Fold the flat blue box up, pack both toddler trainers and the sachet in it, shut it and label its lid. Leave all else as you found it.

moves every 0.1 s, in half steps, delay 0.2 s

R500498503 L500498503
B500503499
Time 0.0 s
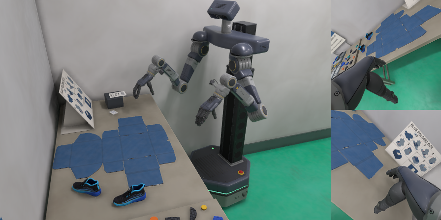C527 R463679649500600500411500455096t515488623i521606624m504606625r487607622l472604602e523684699 L552679566500600500589500545096t515512623i521394624m504394625r487393622l472396602e629683589

R502500501 B501510497
R503500500 L503500500 B503520494
B504530491
B505538489
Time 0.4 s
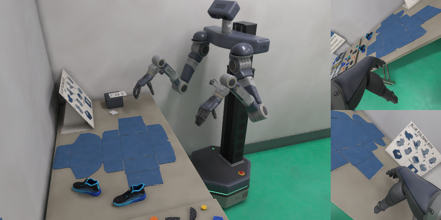C527 R464679648500600500410500456096t515488623i521606624m504606625r487607622l472604602e524684697 L552679564500600500590500545096t515512623i521394624m504394625r487393622l472396602e629683587

B506546486
B508552484
B509557483
B509560482
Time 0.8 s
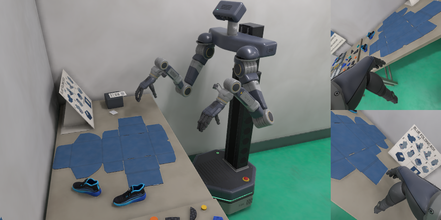C527 R469679636500600500409500459096t515488623i521606624m504606625r487607622l472604602e530684684 L554679548500600500591500541096t515512623i521394624m504394625r487393622l472396602e631683571

B509563481
B509563481
B508562482
B508559482
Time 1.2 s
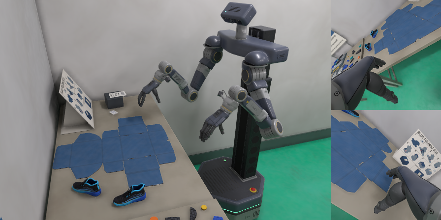C527 R474679617500600500407500464096t515488623i521606624m504606625r487607622l472604602e538684663 L554679525500600500593500536096t515512623i521394624m504394625r487393622l472396602e633683543

B508554483
B507549485
B505542488
B504534490
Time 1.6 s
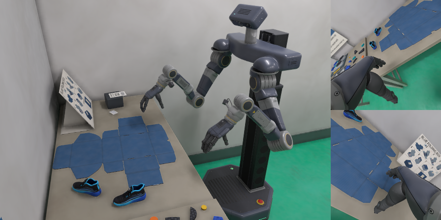C527 R479679601500600500405500469096t515488623i521606624m504606625r487607622l472604602e545684641 L554680505500600500595500531096t515512623i521394624m504394625r487393622l472396602e633683517

B503525492
B502516495
hold
hold
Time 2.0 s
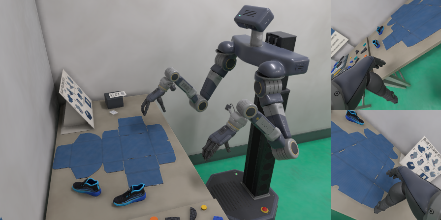C527 R481679589500600500404500472096t515488623i521606624m504606625r487607622l472604602e549684628 L554680491500600500596500528096t515512623i521394624m504394625r487393622l472396602e633683501

hold
hold
hold
hold
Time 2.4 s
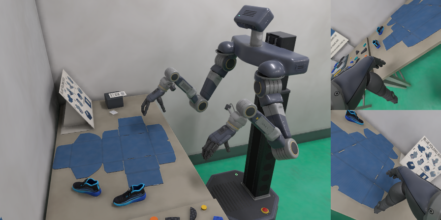C527 R481679590500600500404500472096t515488623i521606624m504606625r487607622l472604602e549684627 L553679491500600500596500528096t515512623i521394624m504394625r487393622l472396602e633683499

hold
hold
hold
R502504501 L502504501
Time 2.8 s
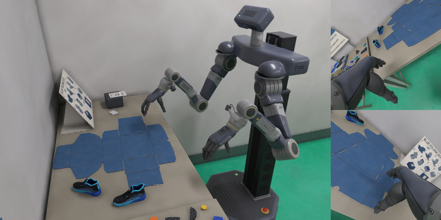C527 R481679589500600500404500472096t515488623i521606624m504606625r487607622l472604602e549684626 L553680490500600500596500528096t515512623i521394624m504394625r487393622l472396602e633683499

R502516501e500518500 L502516501e498518499
R502534501e498534499 L502532501e498534496
R500544503e500544500 L500544503e500544500
R500546503e503544502 L500548503e501546506
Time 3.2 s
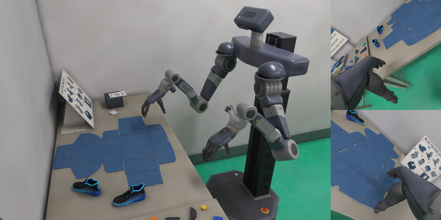C527 R481682589500600500404500472096t515488623i521606624m504606625r487607622l472604602e550686627 L553683490500600500596500528096t515512623i521394624m504394625r487393622l472396602e633685500

R502544501e502542501 L502544501e499544504
R502534501e497538498 L503532502e498536493
R502516501e492524497 L500516503e495520486
L500502503
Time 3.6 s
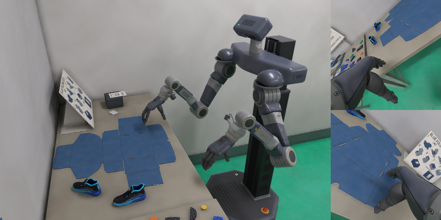C527 R481692589500600500404500472096t515488623i521606624m504606625r487607622l472604602e550696627 L553693490500600500596500528096t515512623i521394624m504394625r487393622l472396602e633695501

hold
hold
R502502504
hold
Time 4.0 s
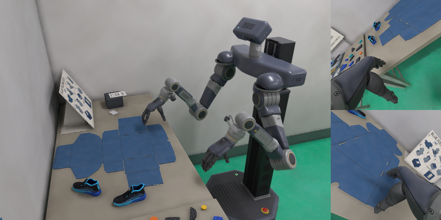C527 R481693589500600500404500472096t515488623i521606624m504606625r487607622l472604602e549699626 L553694490500600500596500528096t515512623i521394624m504394625r487393622l472396602e633697499

R500498500
R495494491499496502500
R487488477499490502500e478486506
R479482466496486502500e463478515
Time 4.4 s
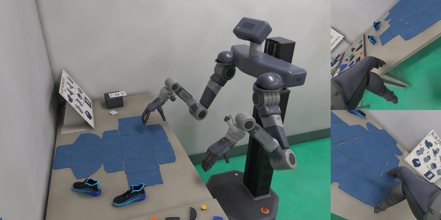C527 R481693589500600500404500472096t515488623i521606624m504606625r487607622l472604602e549699626 L553694490500600500596500528096t515512623i521394624m504394625r487393622l472396602e633697499

R469478461496486502500e454468520
R465478460496484502500e448460525
R460480467499484502500e441452533
R455486480501486498500e438444543
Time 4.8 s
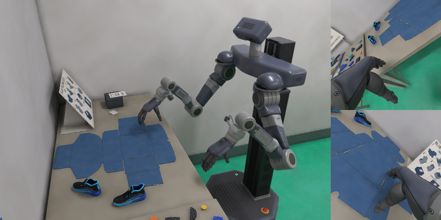C527 R475689580499600498408498462096t515488623i521606624m504606625r487607622l472604602e542694629 L553694490500600500596500528096t515512623i521394624m504394625r487393622l472396602e633697499

R448494498502492494500e439436552
R443502521503498492500e446430559
R437506545505506491500e456428567
R434508568505512491500e463426567
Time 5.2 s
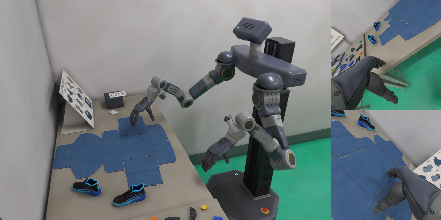C527 R465687577502600500411502454096t515488623i521606624m504606625r487607622l472604602e529681638 L553694490500600500596500528096t515512623i521394624m504394625r487393622l472396602e633697499

R437508585503518490500e472430565
R440504593502522491500e482436559
R447500591502522494500e489444550
R460496581502518497500e495454542
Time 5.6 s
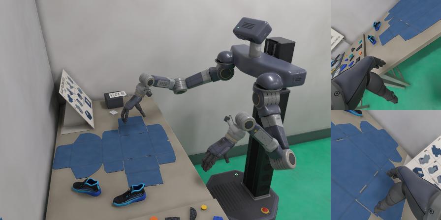C527 R450689593510599504407511464096t515488623i521606624m504606625r487607622l472604602e520665652 L553694491500600500596500528096t515512623i521394624m504394625r487393622l472396602e633697499

R472496562501514498500e496466528
R483496538501510498500e500482513
R496498515e499490504
Re500498500
